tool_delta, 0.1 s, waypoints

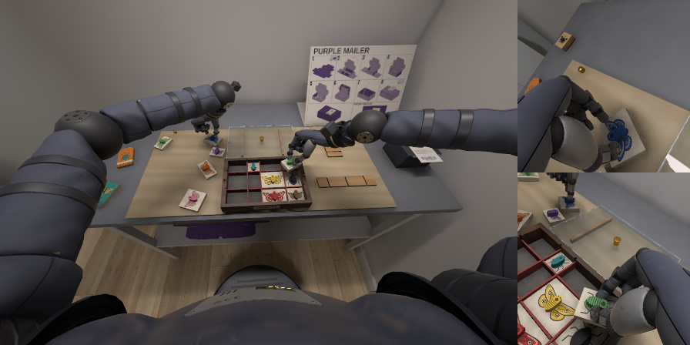R 109 424 355, -38 90 -20, -46 0 89, 0, tips 15 37 124, 16 59 125, 6 45 63, -10 43 56, -22 42 51. L -191 467 529, 0 100 0, 89 0 -45, 14, tips 15 -26 125, 15 -68 125, 7 -43 74, -10 -40 66, -21 -39 60. Base. Camera 523, 0 81 58, 100 0 0

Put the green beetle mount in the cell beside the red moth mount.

R571487537530501437501t502510497i501490497m500500500r500500500l501500502 L500500500500500500499t501501500i500500500m500500500r500500500l500500500 B500500500
